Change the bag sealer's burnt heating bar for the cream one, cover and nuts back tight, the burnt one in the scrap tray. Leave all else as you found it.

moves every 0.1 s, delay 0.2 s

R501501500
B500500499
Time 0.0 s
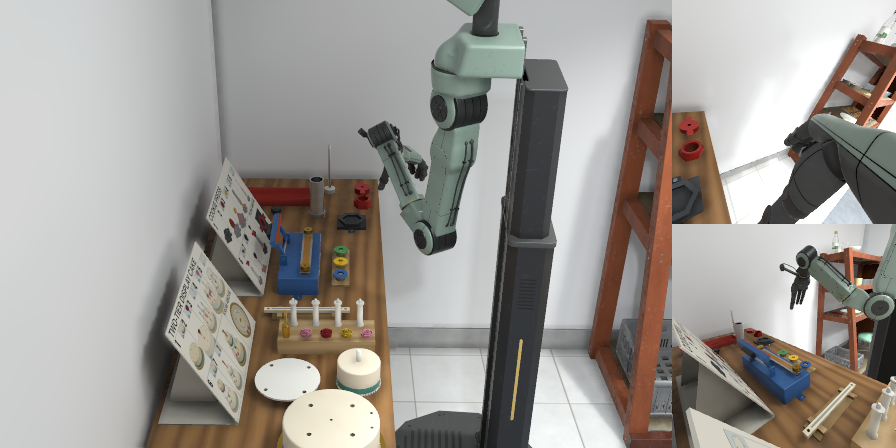C529 R546792857491596525580493559115t519487648i527625649m505626650r484626645e567789759

B500500495
B500500489
B500500482
B500500477
R503501500 B500500472
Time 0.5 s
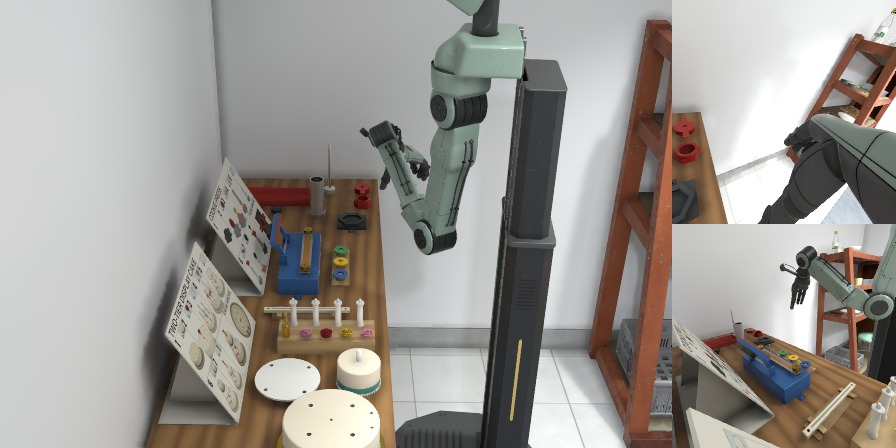C529 R549792858491596525581492558115t519487648i527625649m505626650r484626645e567789759

B500500468
B500500463
B500500459
B500500455
B499500452
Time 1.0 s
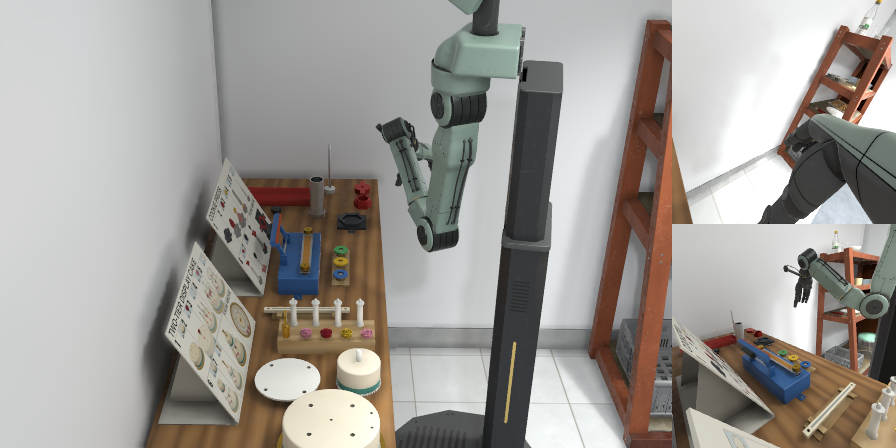C529 R564792863494596526588492547115t519487648i527625649m505626650r484626645e570789762

B499500448
B500500443
B500500439
R501501500 B500500436
B500501434
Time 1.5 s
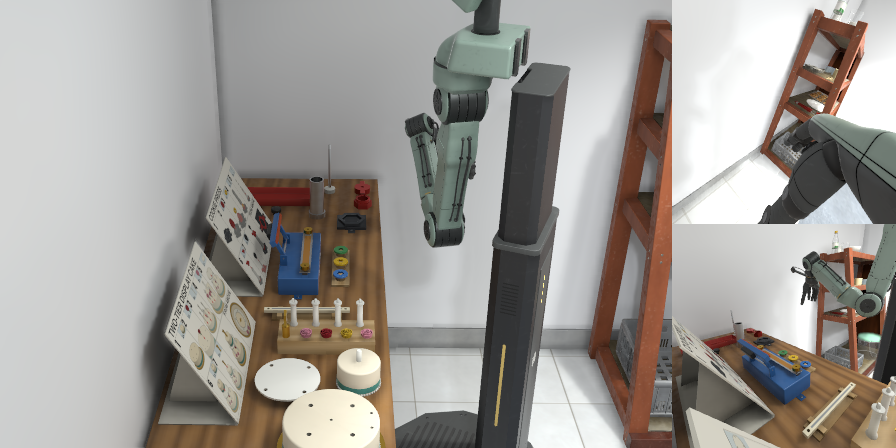C529 R589792866500596526596493529115t519487648i527625649m505626650r484626645e574789767

B500501433
B500501433
B500501432
B501501432
B501501432
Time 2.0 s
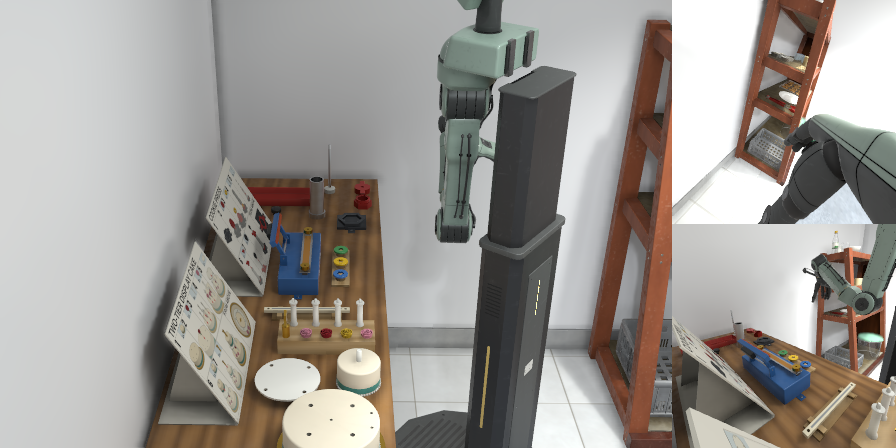C529 R621792864506596526600493503115t519487648i527625649m505626650r484626645e581789772

B500501432
B500501433
B500501434
B500501435
B500501438
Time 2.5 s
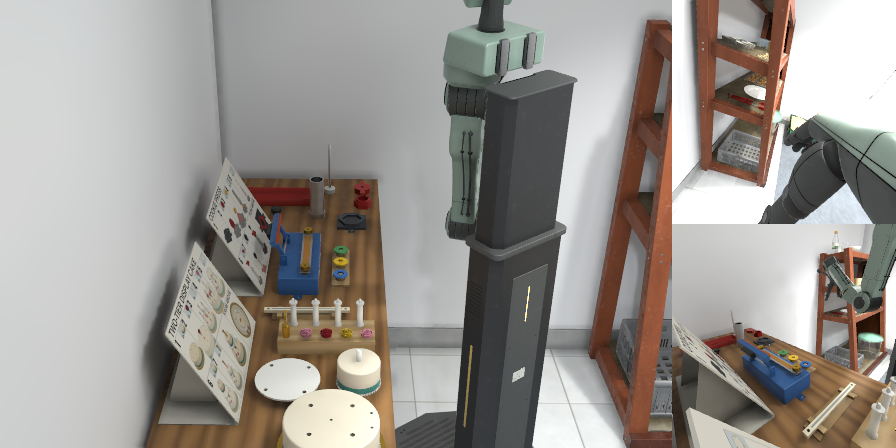C529 R652792853513596523597493477115t519487648i527625649m505626650r484626645e589789774

B501501441
B501501444
B500501447
B500501450
B501501455
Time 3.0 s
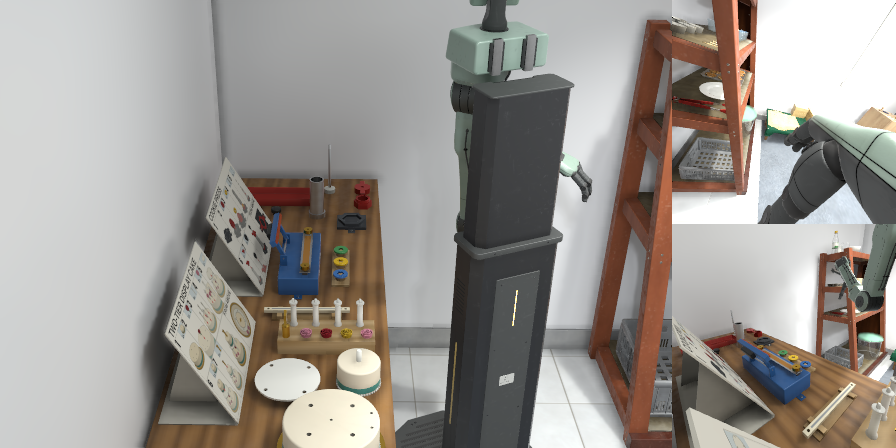C529 R676792837518596519589493455115t519487648i527625649m505626650r484626645e597789775

B501501459
B500501463
R501501500 B500501468
B499501474
B499501479
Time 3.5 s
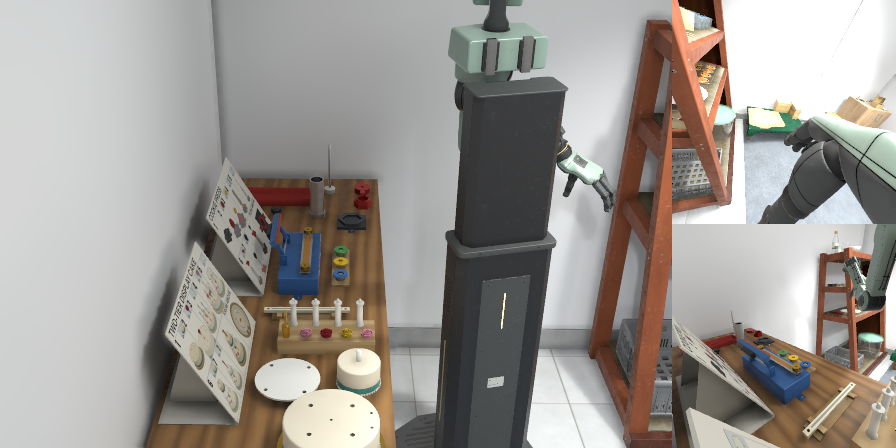C529 R689792822521596516581492441115t519487648i527625649m505626650r484626645e603789774

B500501485
R506505505 B501501490
B501501494
hold
B502501499
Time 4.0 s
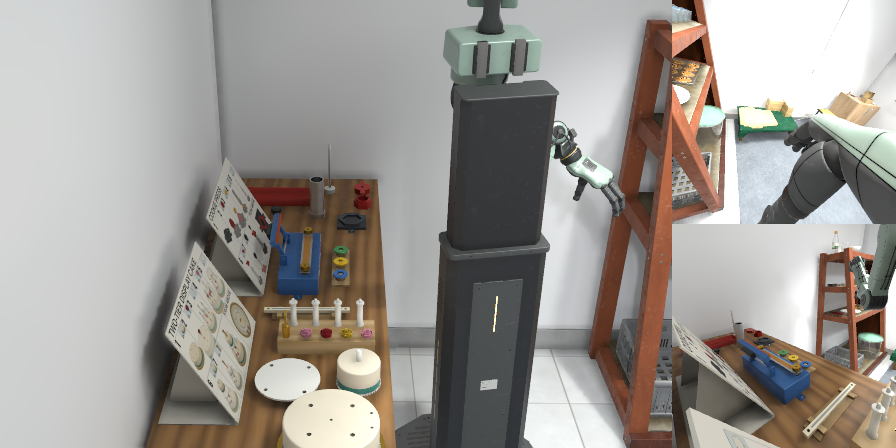C529 R694792816522596515577493436115t519487648i527625649m505626650r484626645e608788775

B503501500
B504501500
B505501499
B506501498
B507501498
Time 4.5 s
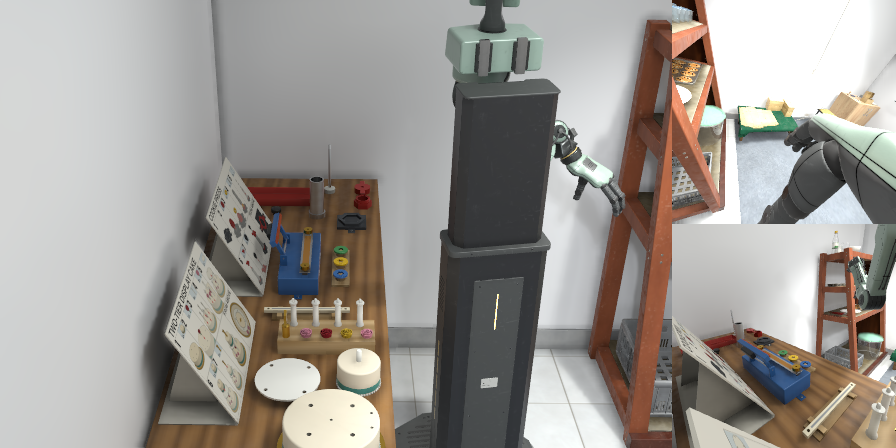C529 R695792818522596515577493436115t519487648i527625649m505626650r484626645e607788776

B508500498
B508500498
B509500499
B509500499
B510500499
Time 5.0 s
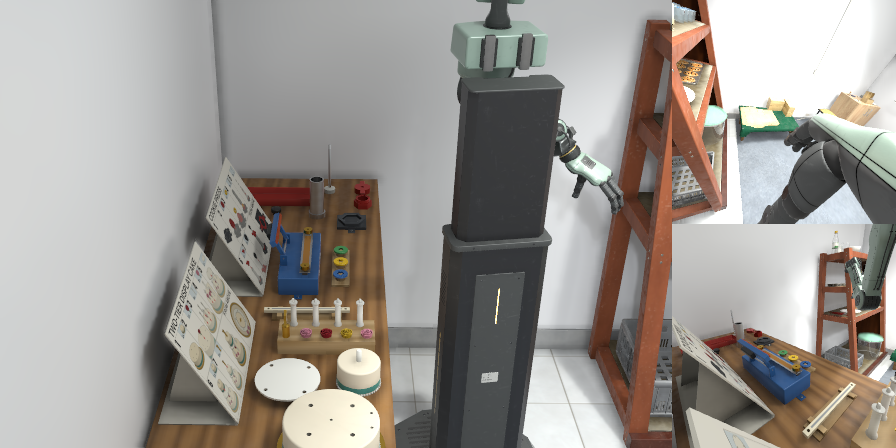C529 R695792823522596515577492436115t519487648i527625649m505626650r484626645e605789778

B510500499
B511500499
B511500498
B510500498
B509500498
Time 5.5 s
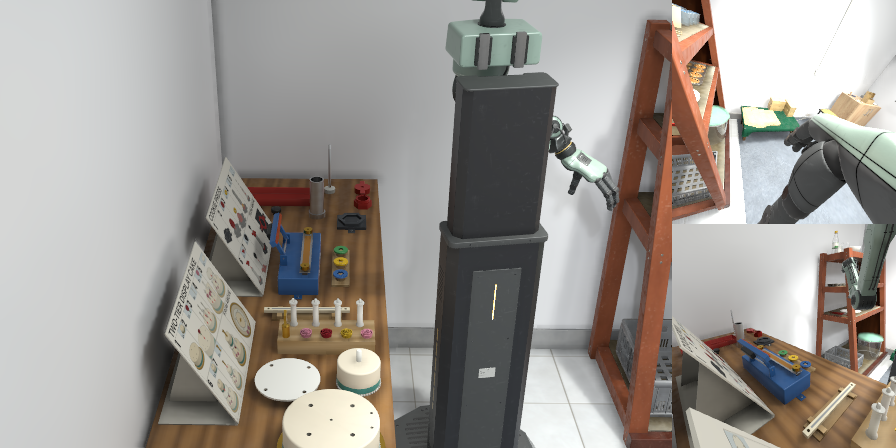C529 R693792828522596515577492437115t519487648i527625649m505626650r484626645e604789784

B509500499
B509500499
R501501499 B508500500
B507500500
B507500500
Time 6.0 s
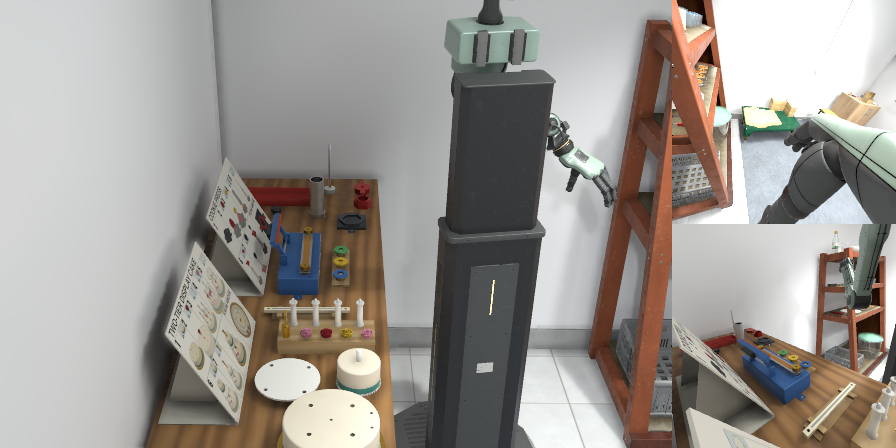C529 R692792832522596515577492436115t519487648i527625649m505626650r484626645e603789789

B506500500
B504500500
B503500501
hold
hold
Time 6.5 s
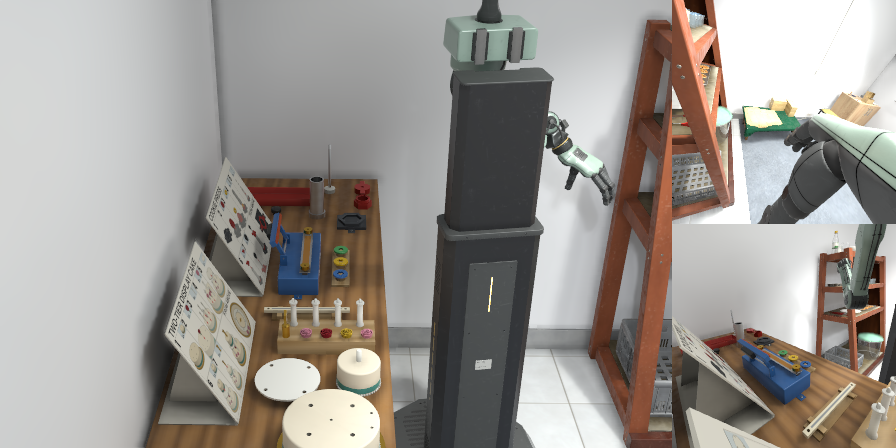C529 R693792836522596515577492436115t519487648i527625649m505626650r484626645e603789792

hold
hold
B500500500
hold
hold
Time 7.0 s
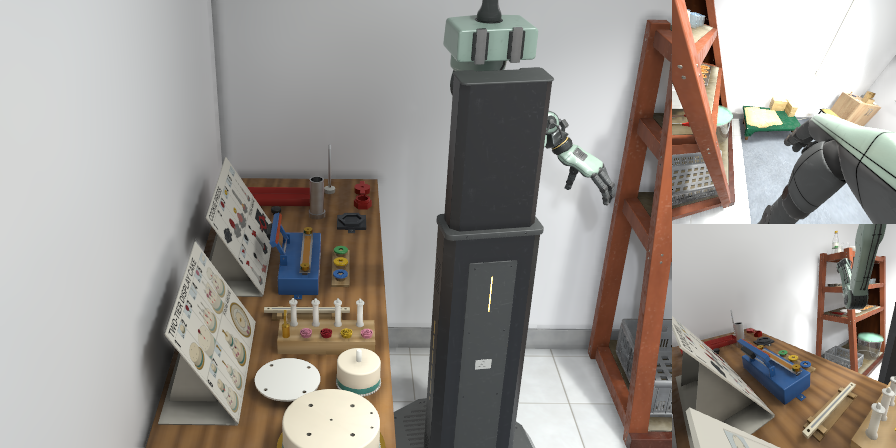C529 R693792836522596515577492436115t519487648i527625649m505626650r484626645e603789793

hold
hold
hold
hold
hold
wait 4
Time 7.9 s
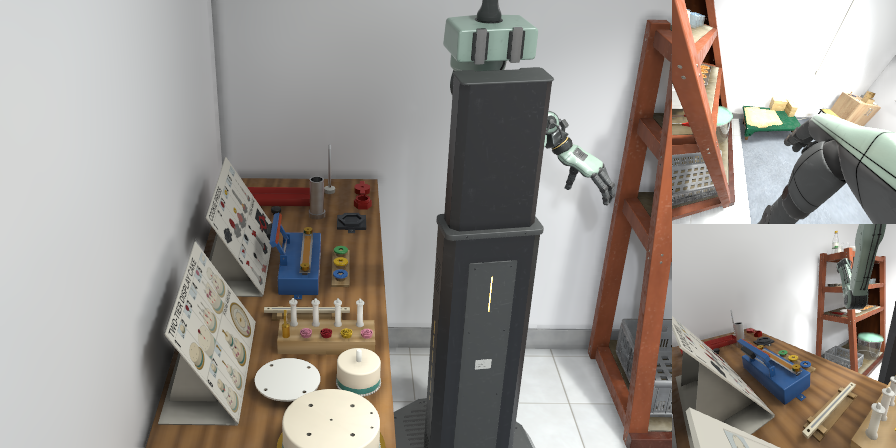C529 R693792836522596515577492436115t519487648i527625649m505626650r484626645e603789793

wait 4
Rr500499500
Ri501500500m501500500r500479501
Ri503500500m502500500r500444487
Rm503500500r502427452
Rr503450440
Rr502480454
hold
Rr501499492
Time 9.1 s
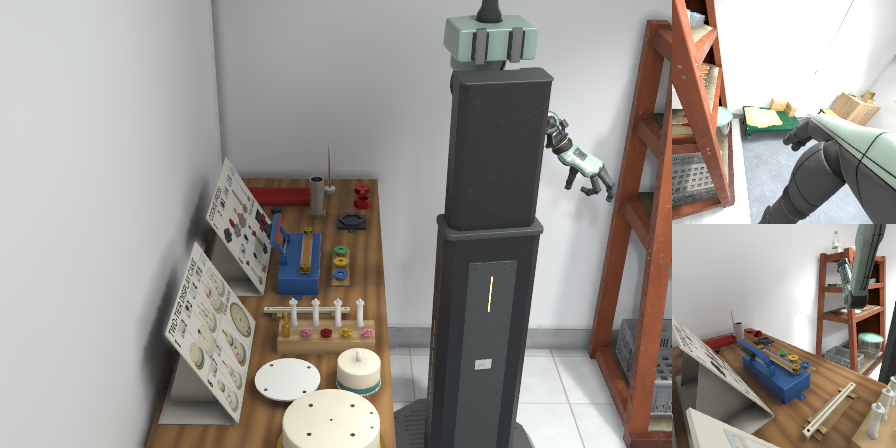C529 R693792836522596515577492436115t519487647i530625649m508626650r486550602e603789793

R500501499t500501500i500496501m500499500r500501495
R498501503500498500500t500504501i500493501m500495500r500501497
R495501509500494500500t500508501i500490501m500492500
R490501519499489499500t500510501i501490500m500490500
R484501529499484499500t500511500i501490499m500489500
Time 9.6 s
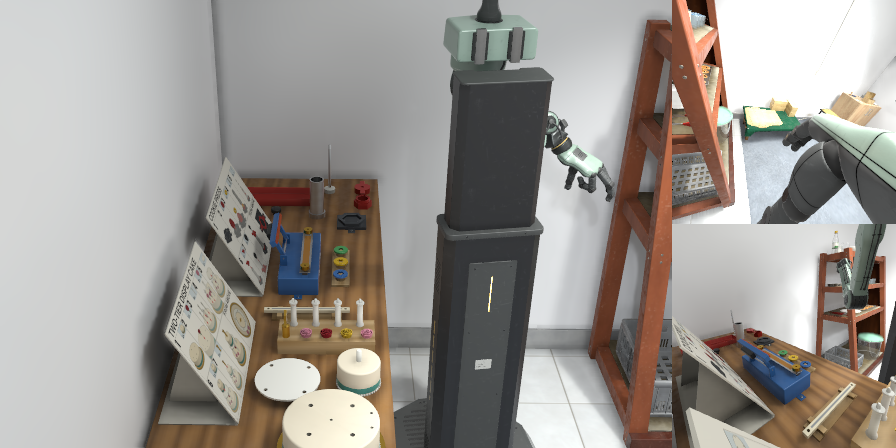C529 R692792837522596515577492437115t520489648i530621650m508624650r486548580e602789793

R476501539500478498500t500510500i500490500m500489500
R469501546501474497500t500510500i500490500m500489500
R464501548501472496500t500510500i500490500m500489500
R461501547501471495500t500511500i500489500m500489500
R457502545502471495500t500511500i500489500m500489500
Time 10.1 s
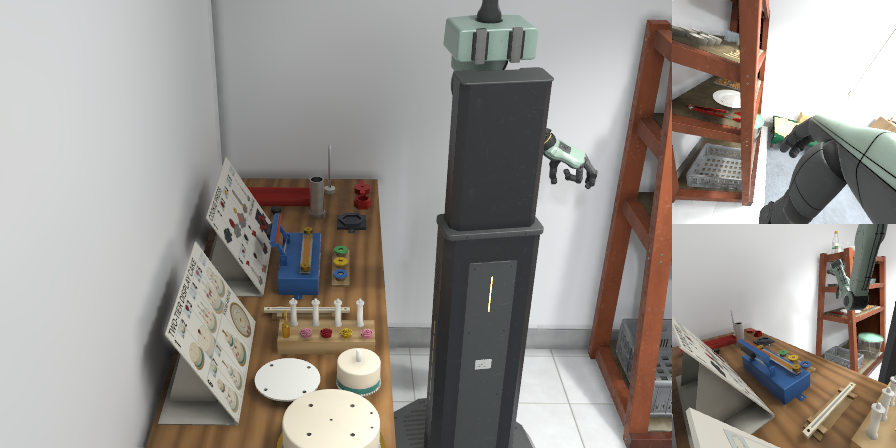C529 R681792855519596520594488467082t520505649i531604650m508607650r486548580e597790790

R455503542503471495500t500510500i500489500m500489500
R452502539503471495500t500510500i500495500m500489500
R450502537503471494500t500509500i500496500m500495500
R448503534504472494500t500503500m500496500
R446503531504473495500t500503500i500498500
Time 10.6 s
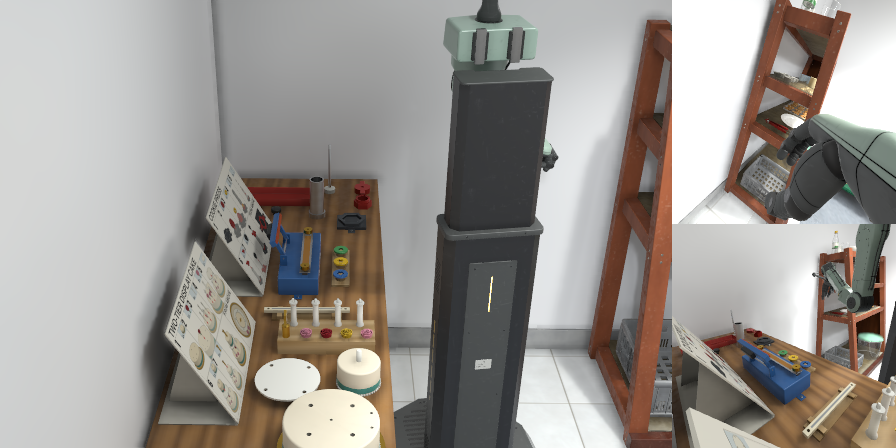C529 R656792881515594531595478520049t520521649i531588650m508589650r486548580e591790782

R444503527503473495500t500506499i500496499m500495499r500500499
R442504523503473495500t500501500i500499500m500499500r501500500
R441504519503473496500m500501500r500500501
R440504516503474496500t500498500r500500501
R439503512503474496500
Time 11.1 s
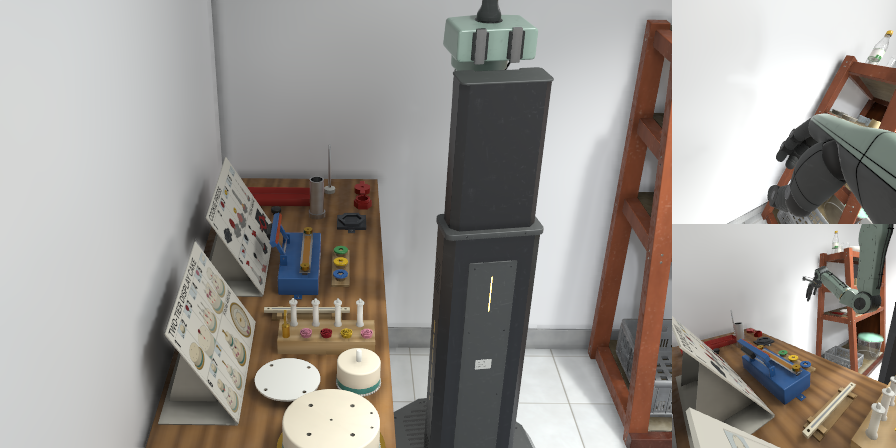C529 R625794898508591541570466563036t520528648i531584650m508584649r487548579e589790774

R437504508502474496500
R437505503501475496500
R437505500501476496500
R437505496500476496500
R438505491499476497500
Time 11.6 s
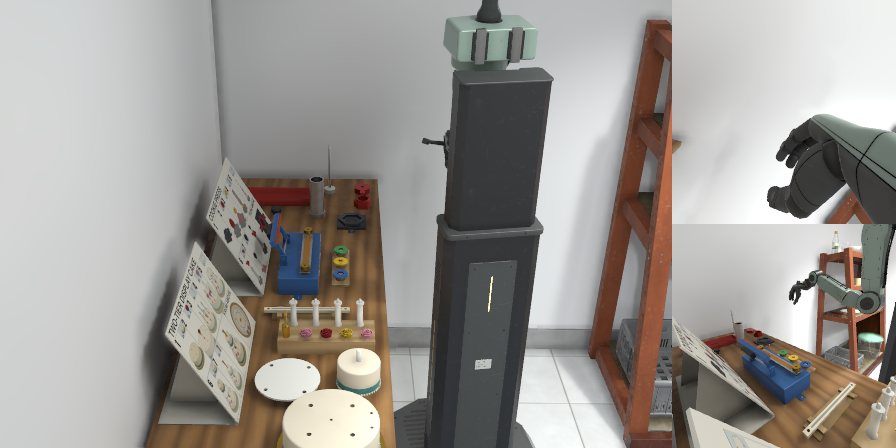C529 R591795905496590544530459586040t520527648i531585650m508586650r487548580e590790770

R439505487499476497500
R439506484499476496500
R440506479498477496500
R442506475497477497500
R443507471496477496500
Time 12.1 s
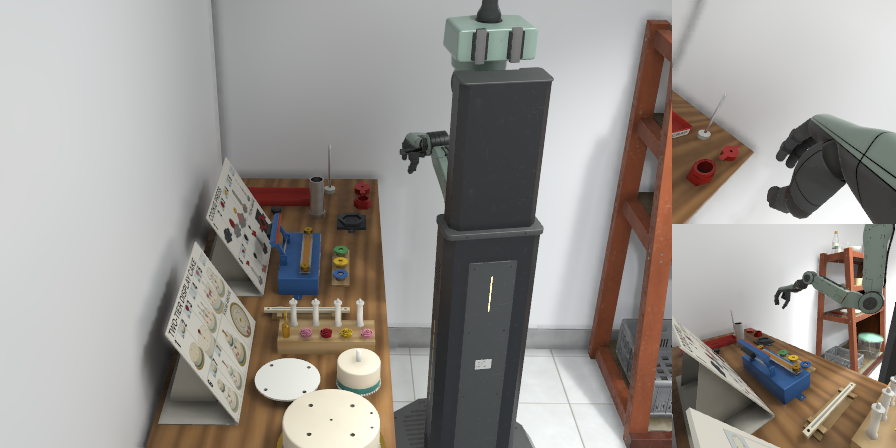C529 R556798900486591539486460590040t520527648i531585650m508586650r487548580e593790771

R445507468496478496500
R447507465496478496500
R450508462496478495500
R453508458495478495500
R456509456494479495500
